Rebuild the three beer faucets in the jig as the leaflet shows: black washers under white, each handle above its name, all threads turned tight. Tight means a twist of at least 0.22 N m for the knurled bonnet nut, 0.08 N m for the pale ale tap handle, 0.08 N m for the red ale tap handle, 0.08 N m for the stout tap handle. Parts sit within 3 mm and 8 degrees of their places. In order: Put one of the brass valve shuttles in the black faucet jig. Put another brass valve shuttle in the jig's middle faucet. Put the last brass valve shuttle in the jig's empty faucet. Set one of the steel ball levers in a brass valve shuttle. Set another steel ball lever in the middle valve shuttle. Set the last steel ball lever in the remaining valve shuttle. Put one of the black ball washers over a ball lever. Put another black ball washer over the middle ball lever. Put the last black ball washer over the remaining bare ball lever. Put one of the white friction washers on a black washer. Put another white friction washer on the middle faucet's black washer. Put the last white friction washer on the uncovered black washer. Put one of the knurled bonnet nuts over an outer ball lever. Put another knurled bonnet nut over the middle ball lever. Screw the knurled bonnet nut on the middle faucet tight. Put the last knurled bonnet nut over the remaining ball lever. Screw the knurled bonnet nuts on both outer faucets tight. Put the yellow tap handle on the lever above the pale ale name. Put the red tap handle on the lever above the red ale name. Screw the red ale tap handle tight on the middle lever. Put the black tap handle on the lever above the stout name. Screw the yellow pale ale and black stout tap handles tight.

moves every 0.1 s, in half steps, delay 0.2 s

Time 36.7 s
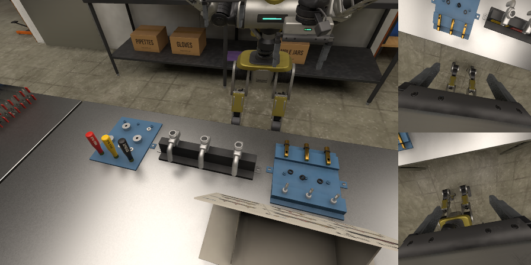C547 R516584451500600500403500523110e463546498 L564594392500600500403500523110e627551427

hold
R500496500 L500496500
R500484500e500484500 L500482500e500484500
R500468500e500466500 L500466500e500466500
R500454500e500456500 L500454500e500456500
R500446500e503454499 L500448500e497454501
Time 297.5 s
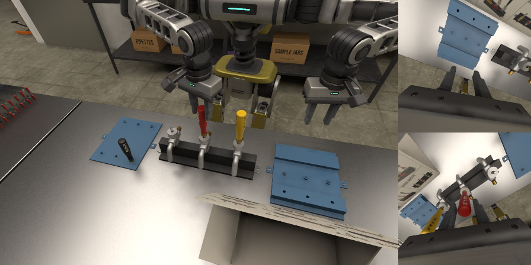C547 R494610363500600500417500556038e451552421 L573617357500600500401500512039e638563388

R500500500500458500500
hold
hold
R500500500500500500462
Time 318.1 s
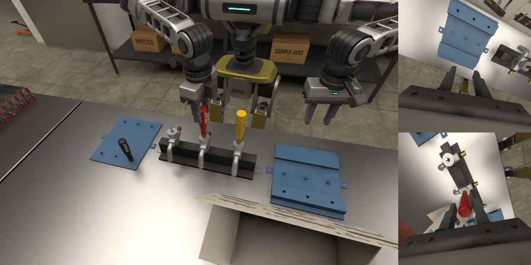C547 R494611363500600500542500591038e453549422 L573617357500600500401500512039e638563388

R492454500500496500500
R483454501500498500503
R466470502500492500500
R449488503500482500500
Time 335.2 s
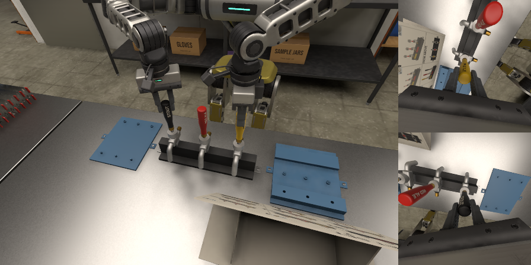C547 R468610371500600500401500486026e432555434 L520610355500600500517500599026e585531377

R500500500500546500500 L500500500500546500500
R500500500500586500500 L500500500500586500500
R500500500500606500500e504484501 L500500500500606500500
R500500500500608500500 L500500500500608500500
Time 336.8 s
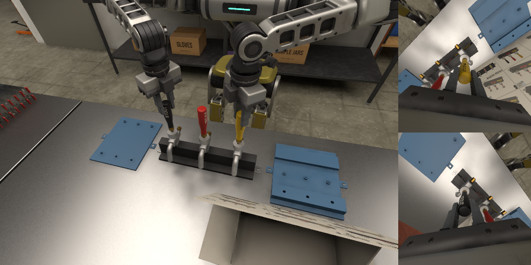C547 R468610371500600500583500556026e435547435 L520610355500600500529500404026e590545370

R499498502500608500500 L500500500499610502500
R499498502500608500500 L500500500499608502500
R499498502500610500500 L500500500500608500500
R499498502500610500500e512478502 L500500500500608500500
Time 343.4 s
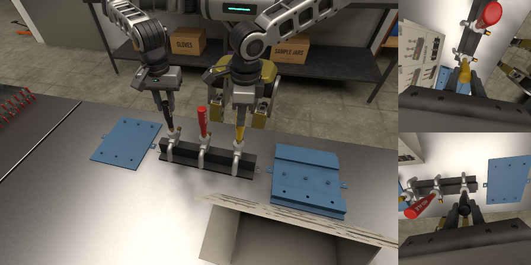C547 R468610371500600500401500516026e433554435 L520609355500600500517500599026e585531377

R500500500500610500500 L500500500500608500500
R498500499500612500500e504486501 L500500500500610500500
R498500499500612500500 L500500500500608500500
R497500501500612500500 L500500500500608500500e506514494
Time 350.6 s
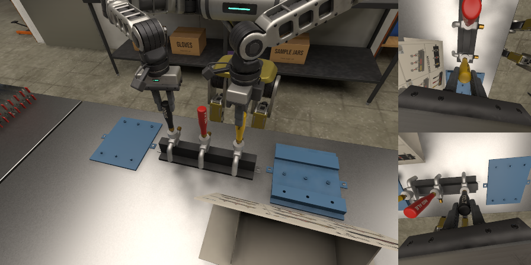C547 R468610371500600500401500514026e432555434 L520610355500600500543500590025e586534375

R500500500500608500500 L500500500500608500500e509518492
R498500499500610500500 L500500500500610500500
R498500499500612500500 L500500500500610500500
R498500499500612500500 L500500500500612500500
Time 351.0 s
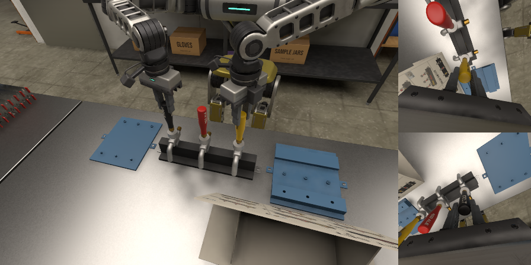C547 R468610371500600500417500556026e433553435 L520610355500600500578500563025e588537374

R497500501500612500500 L500500500500612500500
R497500501500612500500e504482501 L500500500500612500500e504514493
R499500502500612500500 L500500500500612500500
R499500502500612500500 L500500500500612500500
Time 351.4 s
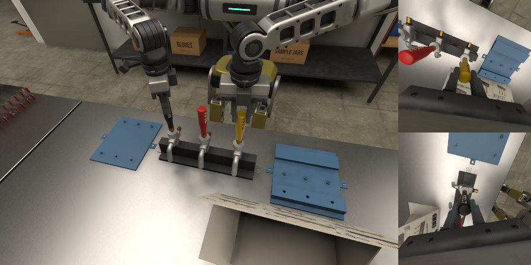C547 R468610371500600500496500600026e433551435 L520610355500600500597500474025e590542372

R499500502500612500500 L500500500498610499500
R499500502500612500500 L502500501498610499500
R499500502500610500500e508482502 L500498500500612500500e503510497
R499500502500610500500 L500498500500612500500
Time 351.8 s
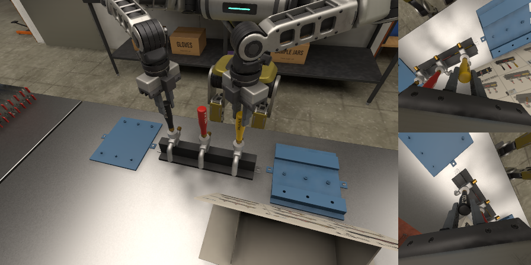C547 R468610371500600500572500569026e434548435 L520610355500600500546500411025e590545370

R499500502500612500500 L500498500498612499500
R499500502500612500500 L500498500500612500500
R499500502500612500500e510478503 L500498500500612500500
R501498503500612500500 L500498500498612499500
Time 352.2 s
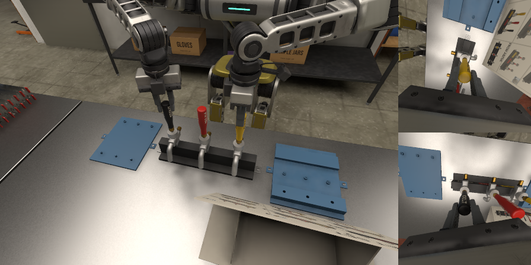C547 R468610371500600500600500493026e436544435 L520610355500600500464500407025e591548370

R501498503500612500500 L500498500500612500500e503506499
R501498503500610500500 L500498500500612500500
R501498503500610500500 L500498500497612501500
R501498503500612500500 L500498500499610502500
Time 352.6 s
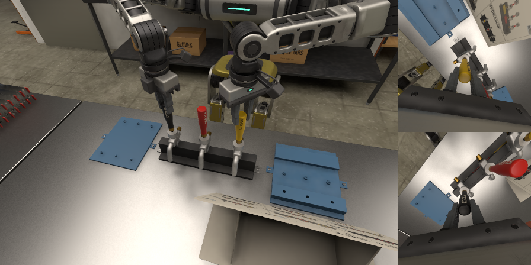C547 R468610371500600500561500421026e438540436 L520610355500600501407501464025e591551369

R501498503500612500500 L500498500500610500500e503508499
R502498501500612500500 L500498500500612500500
R502498501500612500500e521474500 L500498500500612500500
R500498500500604500500 L500498500499604502500
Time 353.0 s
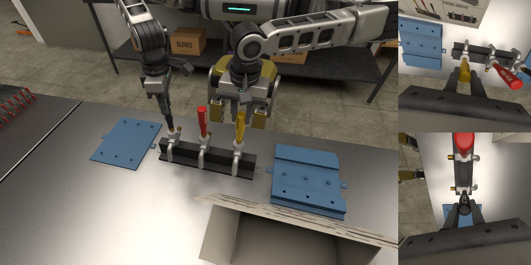C547 R468610371500600500483500401026e440536436 L520610355500600500411500545025e591554368

R500498500500564500500 L500498500499566502500
R500498500500524500500 L500498500500524500500
hold
hold
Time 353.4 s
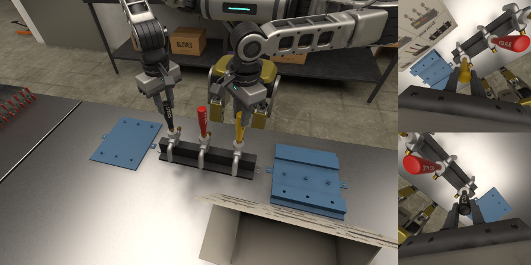C547 R468610371500600500424500435026e444532436 L520610355500600500461500592025e591556368

R500498500500498500512 L500498500500500500512
hold
hold
hold
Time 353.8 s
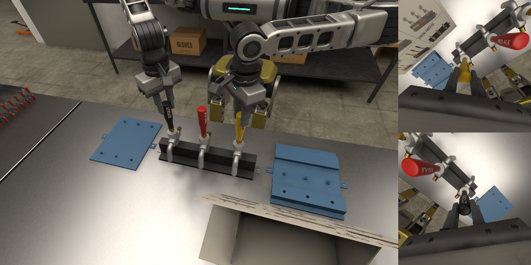C547 R468610371500600500423500437036e444532436 L520610355500600500462500593036e591556368

R500500500500492500500 L500500500500492500500
R500500500500456500500 L500500500500458500500
R500500500500414500500 L500500500500422500500e501490503
R500502500500394500500 L500500500500406500500
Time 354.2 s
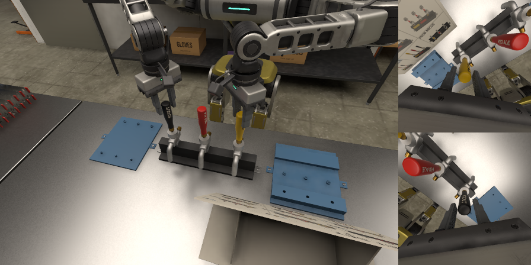C547 R468610371500600500424500435038e444532436 L520609355500600500460500592037e591555368

R500502500500392500500 L500500500500402500500
R500500500500392500500 L499500502500402500500
R500500500500392500500 L500500500500402500500e499484504
R499500502500392500500 L500500500500402500500
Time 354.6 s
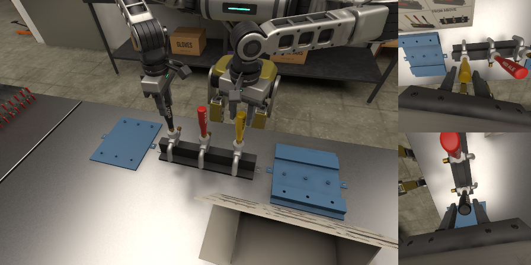C547 R468610371500600500476500403038e440537436 L520609355500600500418500557037e591554368

R499500502500390500500e491512501 L500500500499402502500
R500500500500390500500 L500500500499402502500
R501500498500392500500 L502500501500402500500
R500500500500392500500 L500500500500402500500
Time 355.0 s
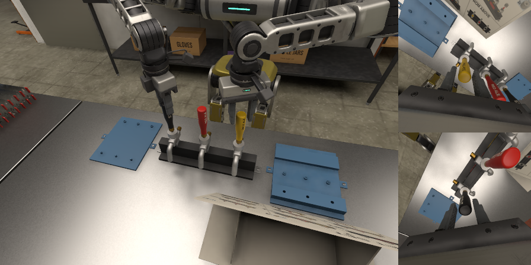C547 R468610372500600500563500422038e438541436 L520610355500600500403500478037e591551369

R500500500498390499500 L498500499500402500500e499486504
R500500500498390499500 L500500500502402501500
R500500500500392500500 L500500500502402501500
R500502500500392500500 L500500500500402500500
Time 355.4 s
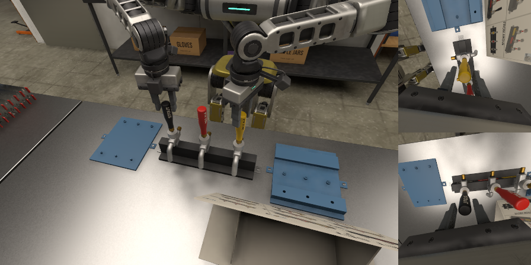C547 R468610371500600500600500493038e436544435 L520610355500600500443500418037e591549369

R500500500500390500500e496510499 L500500500500402500500e498482506
R499500502500390500500 L499500502500402500500
R500500500500392500500 L500500500500402500500
R500502500500392500500 L500500500500402500500
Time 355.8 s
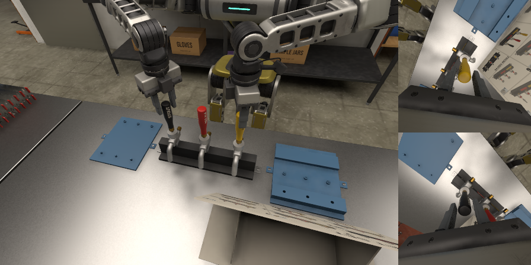C547 R468610371500600500574500568038e434548435 L520610355500600500513500401037e591546370

R500500500500390500500 L500498500500402500500
R500500500500390500500e500506500 L500500500500402500500e496482507
R500500500500392500500 L500500500500402500500
R500500500500392500500 L500500500500402500500
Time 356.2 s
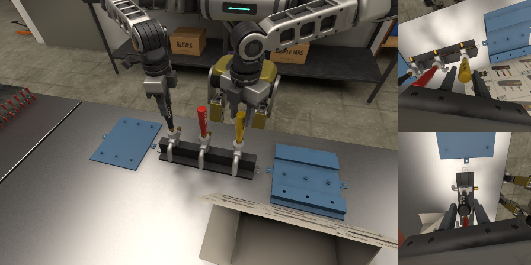C547 R468610371500600500501500600038e433551435 L520610355500600500576500435037e590544371

R500500500500392500500 L500500500500402500500
R500500500500390500500 L500500500500402500500
R500500500500390500500 L500500500500400500500e493478510
R500500500500392500500 L500500500500402500500
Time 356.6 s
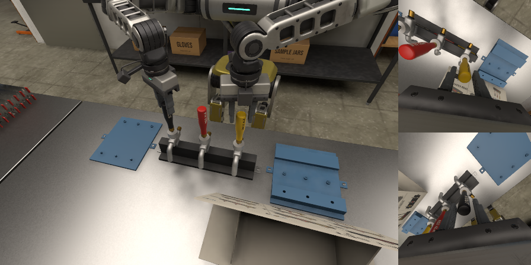C547 R468610371500600500428500569038e433553435 L520610355500600500600500503037e589540372

R500500500500400500500e501502498 L500500500500410500500
R500500500500436500500 L500500500502442501500
R500500500500476500500
L500500500500498500500
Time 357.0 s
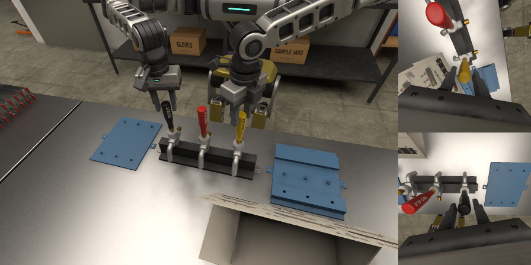C547 R468610371500600500400500505038e432555434 L520610355500600499578500563037e588536374

R500500500500500500462 L500500500500500500462
hold
hold
hold
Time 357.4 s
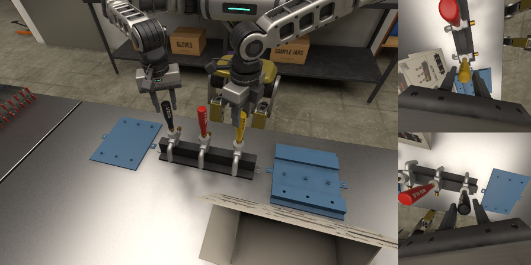C547 R468610372500600500401500486030e432555434 L520610355500600500566500575036e587536375

R500500500500508500500 L500500500498508499500
R500500500500544500500 L500500500498544499500
R500500500500584500500 L500500500500582500500
R500500500500602500500 L500500500500598500500
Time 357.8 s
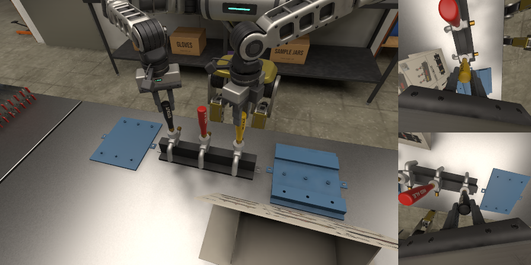C547 R468610372500600500401500488026e432555434 L520610355500600500568500574026e587536375

R500500500500604500500 L500500500500602500500
R498500499500604500500e504486501 L500500500500604500500e506514494
R498500499500604500500 L500500500500602500500
R498500499500606500500 L500500500500602500500
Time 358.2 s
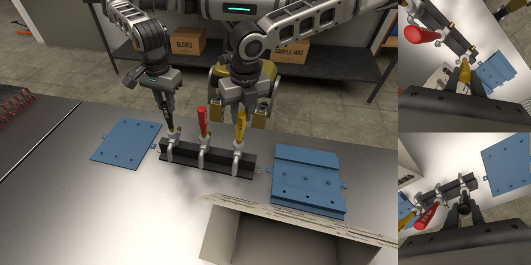C547 R468610371500600500416500554026e433554435 L520610355500600500599500515025e589540373

R498500499500606500500 L500500500500604500500
R497500501500604500500 L500498500500604500500
R497500501500604500500 L500498500500602500500e505510497
R497500501500606500500e506482502 L500498500500602500500
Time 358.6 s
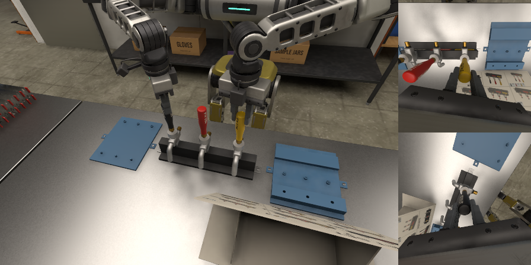C547 R468610371500600500479500598026e433551435 L520610355500600500581500441025e590543371

R497500501500606500500 L500498500500602500500
R497500501502604501500 L500498500500604500500
R497500501502604501500 L500498500500604500500
R499500504500606500500 L500498500500602500500e503508497
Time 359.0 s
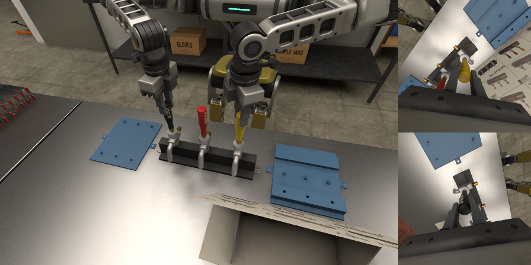C547 R468610371500600500555500584026e434548435 L520610355500600500518500402025e590546370

R499498504500606500500 L500498500500602500500
R499498504500604500500 L500498500500604500500
R499498504502604501500 L500498500500604500500
R499498504500604500500e510480501 L500498500500602500500
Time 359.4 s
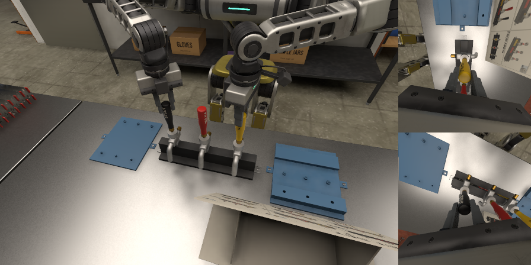C547 R468610371500600500598500521026e435546435 L520610355500600500444500417025e591549369

R501498504500604500500 L500498500500602500500e503506499
R501498503500606500500 L500498500500604500500
R501500503500602500500 L500498500500600500500
R499502502500578500500 L499502502500578500500
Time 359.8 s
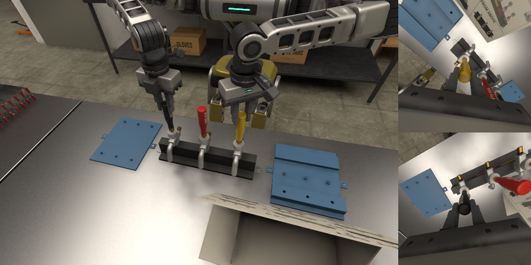C547 R468610371500600499584500446026e437542436 L520610355500600500402500480025e591552369

R499506502501560498500 L501506503500560500500
R499508502501570498500 L501508503500570500500
R498506499500592500500 L502508501500590500500e498504499
R498506499500602500500e515480500 L500506500501602498500
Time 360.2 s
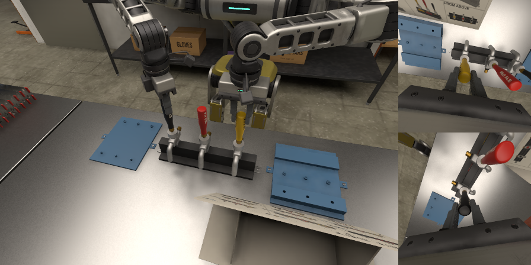C547 R468610371500600500539500408026e438540436 L520610355500600500407500538026e591554368

R497506501501598498500 L500506500501598498500
R499504502501562498500 L502506501500564500500
R499504502500524500500
hold
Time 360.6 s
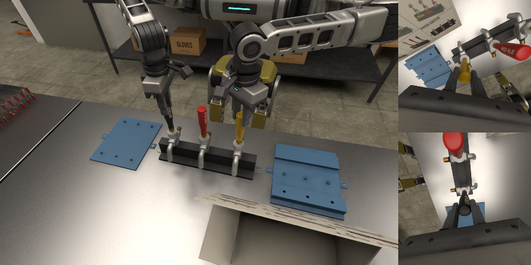C547 R468610371500600499472500404027e441536436 L520610355500600500452500588026e591555368

hold
R500504500502502501512 L500504500501502498512
hold
R500502500500500500500
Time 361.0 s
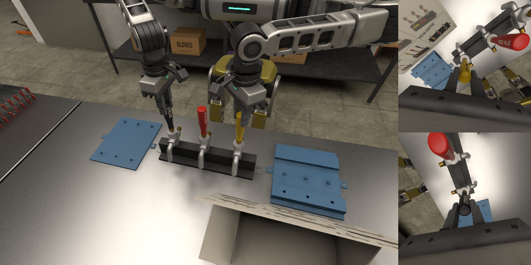C547 R468610371500600499462500407026e441536436 L520610355500600500461500592025e592555368

hold
R500496500 L501498503
R502482501 L500484500
R499460502 L502464501
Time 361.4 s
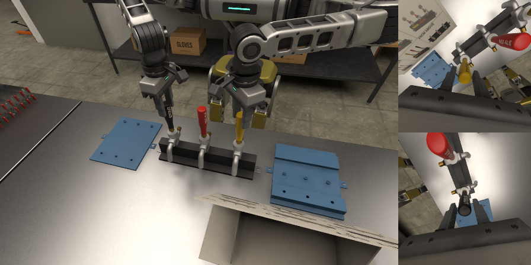C547 R468611371500600500462500408038e441536436 L520611355501600500462500592038e591555368

R498432508 L509444505
R493416515500498500522 L518434510500498500522
R491430522500486500500 L525446514500486500500
R489452528500472500500 L528466517500474500500
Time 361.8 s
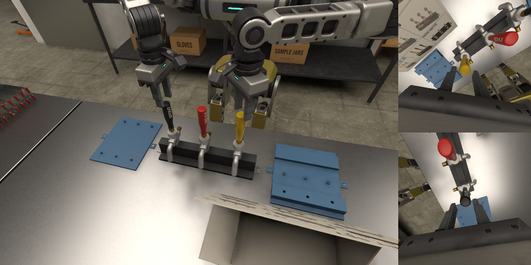C547 R467600373500600500462500408038e441532438 L522602356500600500462500592042e592552368

R486470533500466500500 L533478516500466500500
R484476537500464500500 L536482519500464500500
R484484539502464501500 L540484521500466500500
R481488540502462501500 L542486521500466500500
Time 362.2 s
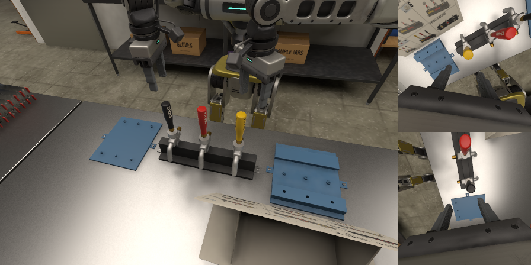C547 R465590379500600499481499402060e438528445 L528594359500600500444500583060e598548370

R479494540500462500500 L540488519502464501500
R476500537500464500500 L538492518502466501500e539492516
R468510536500472500500e474508538 L541496517501470498500
R461518538500482500500 L542502513501476498500
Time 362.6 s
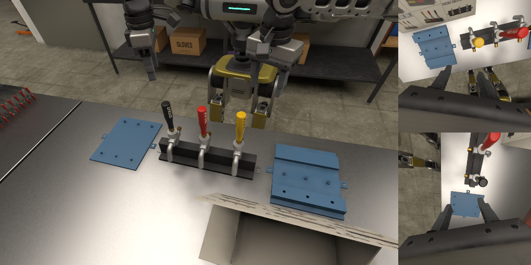C547 R461588388500600499510499400060e432529453 L537591364500600500424500565060e607547373

R463524531502490501500 L540510506
R470526516 L533514502500496500500
R484516505 L519510500
R495506503
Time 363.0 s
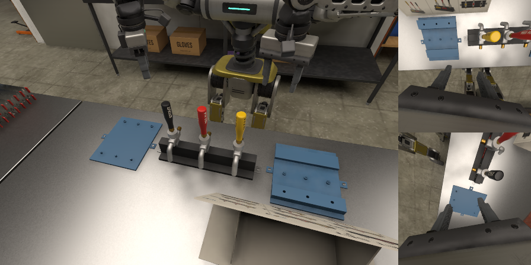C547 R453592395500600500522500403060e426531461 L546592366500600500416500554060e616548376

hold
hold
hold
hold
hold
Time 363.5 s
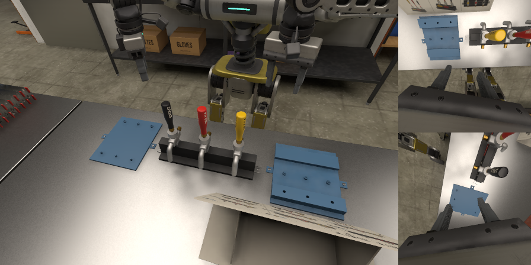C547 R451593395500600500522500402060e425532462 L547593366500600500416500554060e618549377

L500502500
hold
R501502498
hold
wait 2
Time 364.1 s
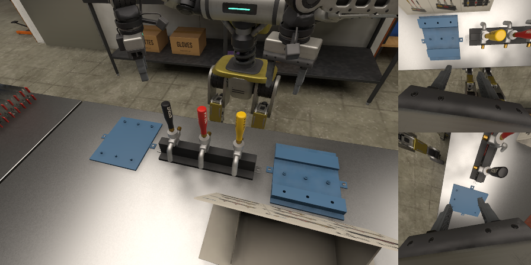C547 R452593395500600500522500402060e425532462 L547593366500600500416500554060e618549377

hold
hold
hold
hold
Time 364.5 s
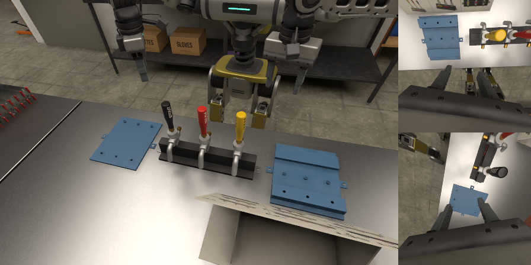C547 R452593395500600500522500402060e425532461 L547593366500600500416500554060e618549377

hold
hold
hold
hold
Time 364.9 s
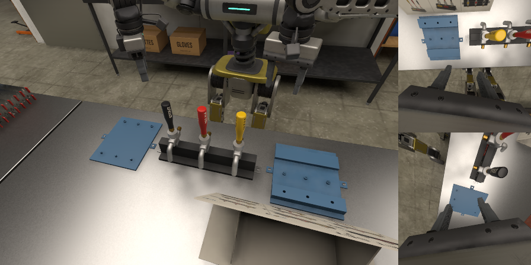C547 R452593395500600500522500402060e425532461 L547593366500600500416500554060e618549377

done
